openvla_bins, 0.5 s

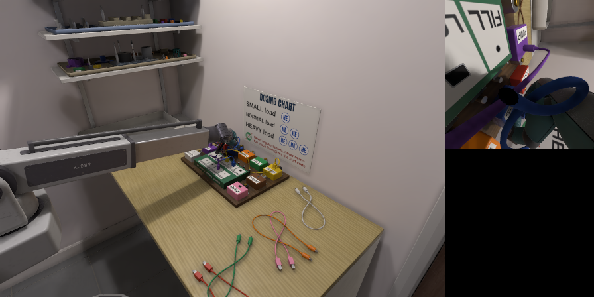R 74 -19 1313, 70 40 60, -47 -37 80, 10, tips 18 26 104, 18 67 105, 6 37 88, -9 33 82, -18 32 71. Base. Camera 693, -3 -87 -49

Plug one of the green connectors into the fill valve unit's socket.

104 104 94 128 128 128 20 127 130 128 128 128 128 128 127 127 128 127 125 128 128 128 128 128 128
